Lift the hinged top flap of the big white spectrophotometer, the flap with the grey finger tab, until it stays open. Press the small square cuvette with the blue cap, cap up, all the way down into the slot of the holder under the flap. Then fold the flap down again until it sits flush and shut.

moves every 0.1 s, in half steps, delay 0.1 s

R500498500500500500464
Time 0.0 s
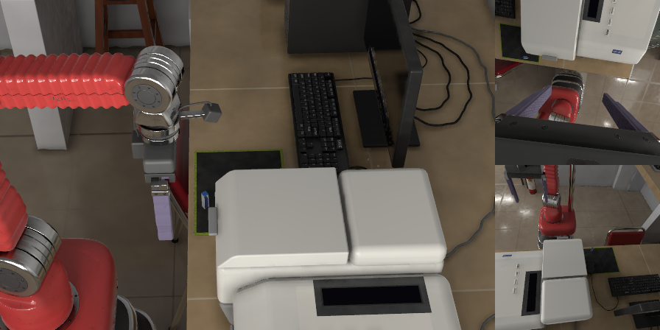C546 R467769483500600500505500400128

R501502504
R503510509499500498500
R505524519500500496500
R509538531502500493500
R514554544501500491500
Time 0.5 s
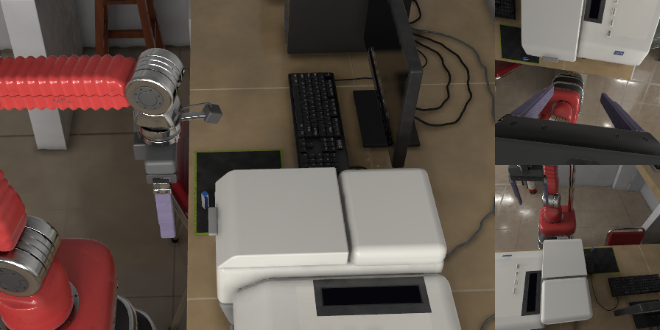C546 R468774487502600500504500400108

R518566553500500489500
R520574559501500487500
R520576561503500486500
R520576561503500486500
R520576561501500487500
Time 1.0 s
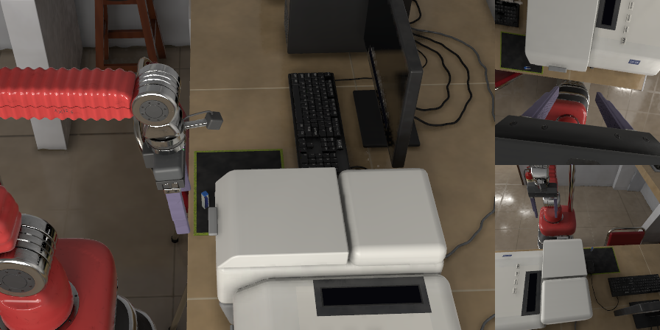C546 R474794502513599500504500400092

R520576561501500487500
R520576561501500487500
R518568555501498487500
R516558549502498489500
R511542536503500490500
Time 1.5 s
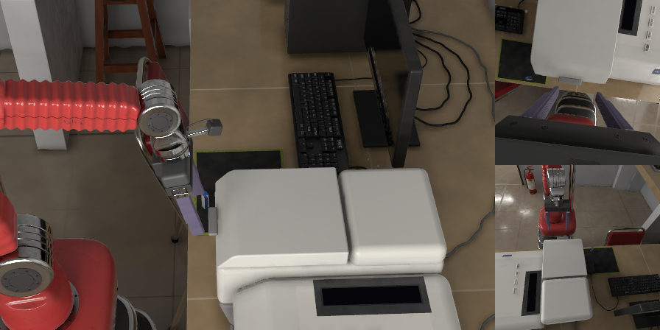C546 R478812516523597500505499400092

R508526523
R504512511
hold
R501500502
hold
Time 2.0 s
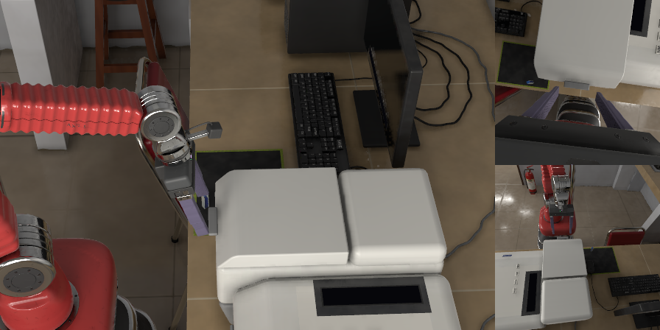C546 R480817520525597501505500400092

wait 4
R498496501
hold
hold
hold
R502506499
R504516500
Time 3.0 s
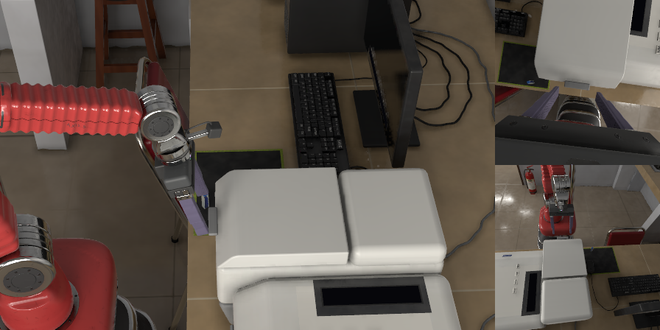C546 R479816520525597501505500400092

R508530504
R510536505
R510532503
R507522502501498497500
R503510501
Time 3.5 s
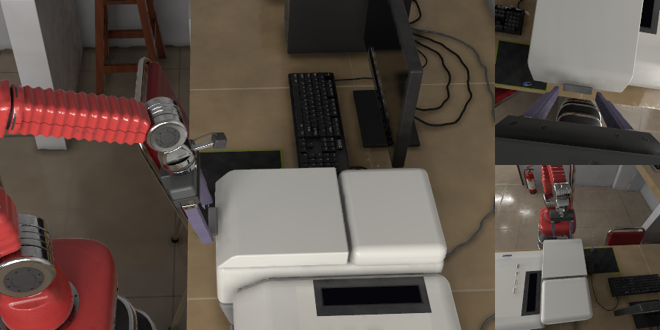C546 R481825520525597501505500400092

R500502500
hold
R500498500500500500473
hold
hold
hold
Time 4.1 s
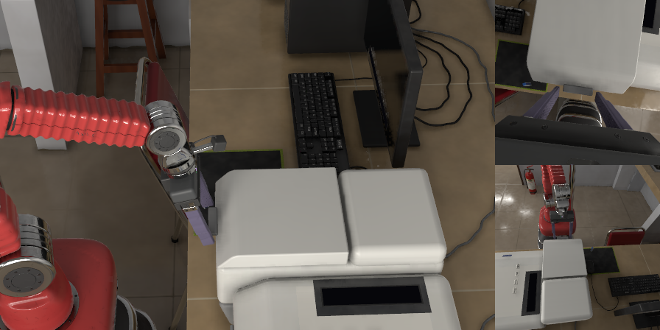C546 R482826521526597502506500400081

hold
hold
R499496498
R497488499
R497474499
R497450499499500498500
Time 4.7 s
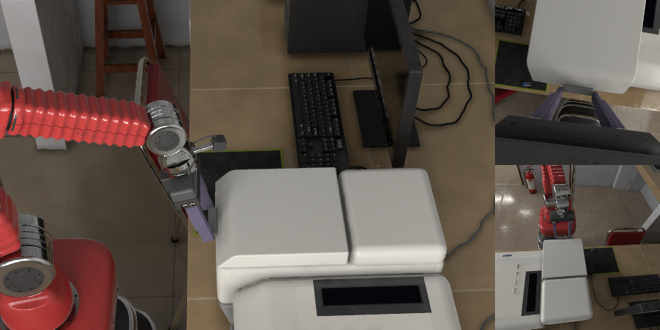C546 R482825521526597502506500400073

R497430499
R504412499500500494500
R510404498
R517398500500498494500
R523400500502498493500
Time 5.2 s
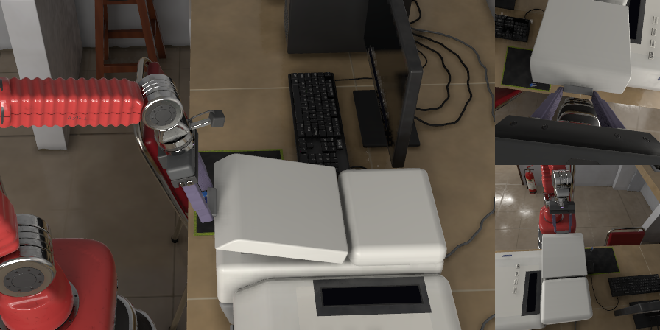C546 R482805521527596501505500400073

R532402501
R539404501502498493500
R548408502
R552412502499498492500
R560416501499498492500
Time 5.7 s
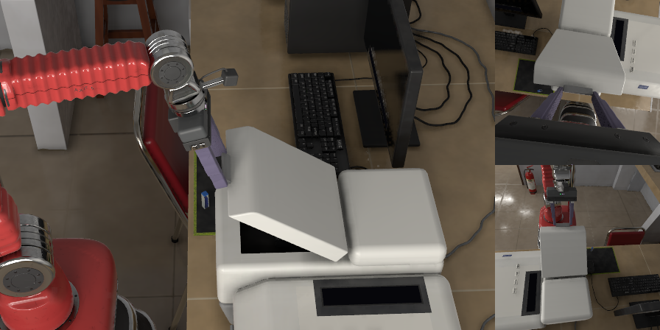C546 R492782521529596502504500400073

R565420504
R572426503502498493500
R576430504501498491500
R581436504
R585442505502498493500
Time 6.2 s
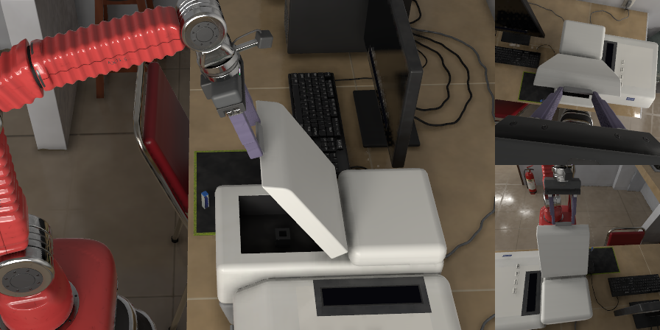C546 R507765522532595501505500400073

R588450506501498491500
R589456505
R589464505502498493500
R588472506502498493500
R574480505
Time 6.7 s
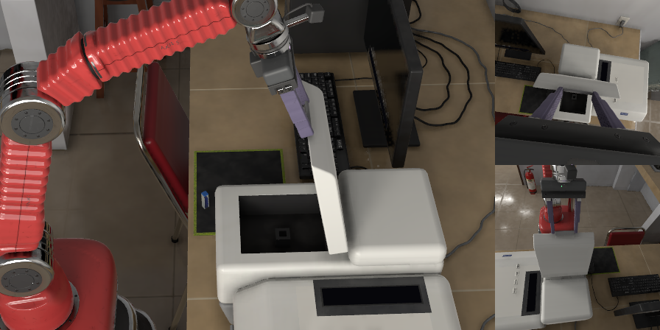C546 R532753523536593502505500400073

R559486504
R544488503500498496500
R531490503
R516492503500498496500
hold
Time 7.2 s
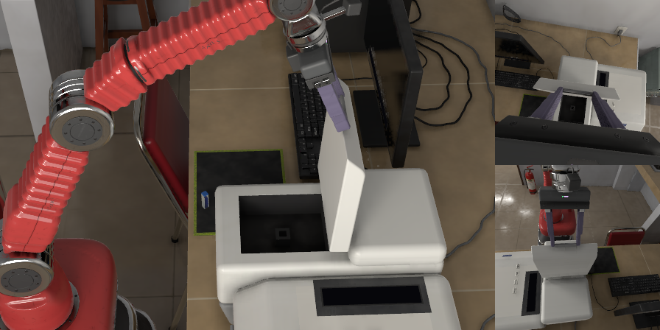C546 R545751524537593502505500400073

hold
R501494502501498497513
hold
hold
R498494501
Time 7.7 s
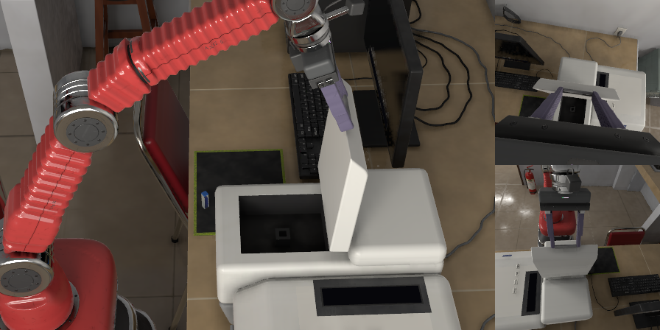C546 R545751524538593502505500400074

hold
hold
R498498501
R489496500
R474494499
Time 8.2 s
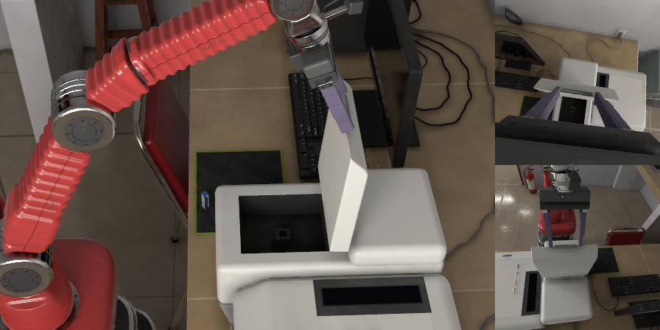C546 R545750524539592502505500400086

R451492499
R430496502500498500460
R420518515499496503460
R421546529498492507460
R432570540497488510500
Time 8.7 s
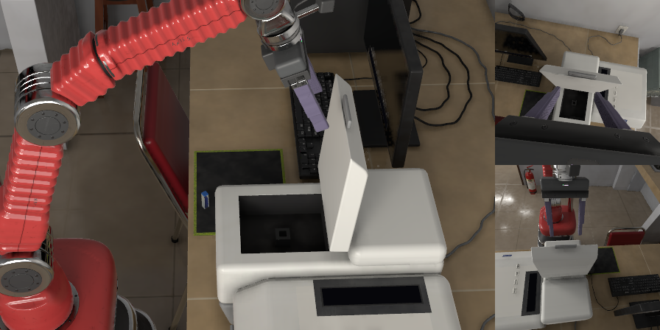C546 R532751525538592503507500400086

R445580546495488510460
R452586550496488512464
R452586550498486511500
R450586548498486511500
R450586548498486511500
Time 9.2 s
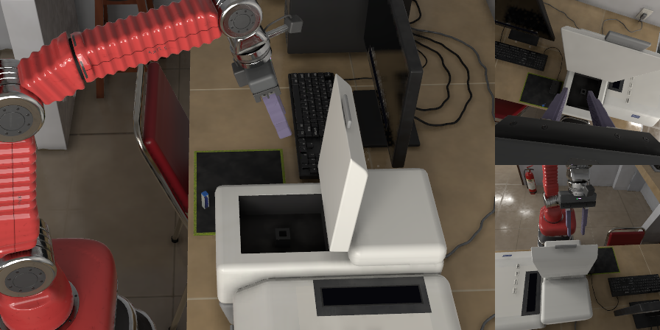C546 R516774538529596503519497402040

R452586548498486511500
R452584548497486510500
R452584548497488510500
R452586548498488511500
R452586548500486511500
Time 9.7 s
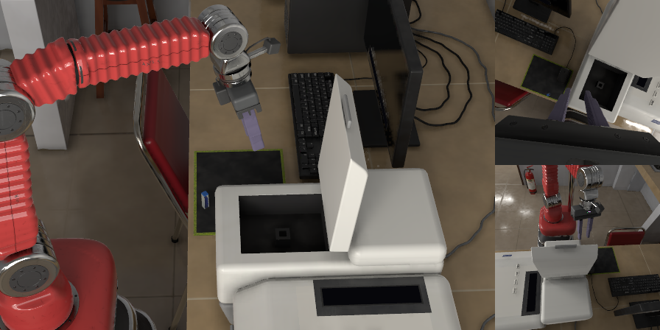C546 R503797551520598503531496405036

R452586548500486511500
R452584548497486510500
R452586550497486510500
R452586548497486510500
R453586547498488511500
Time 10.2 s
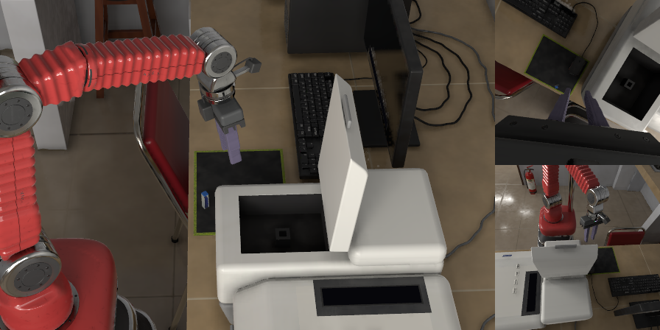C546 R490821563511599502543497410036

R453584547498488511500
R453586547499488509500
R458590541499488509500
R464592535498490507500
R475588524500494504500
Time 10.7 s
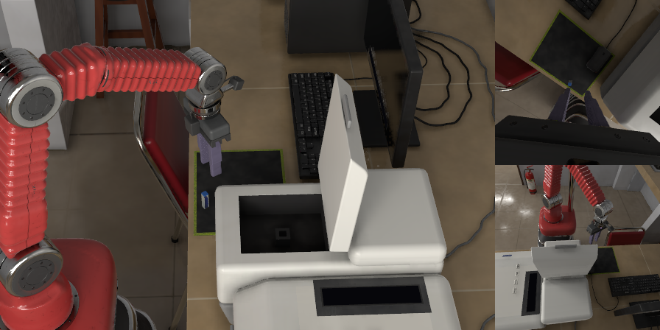C546 R479845575502600500552499415036

R483574517501496504500
R493552509
R497532503
R498514501
hold
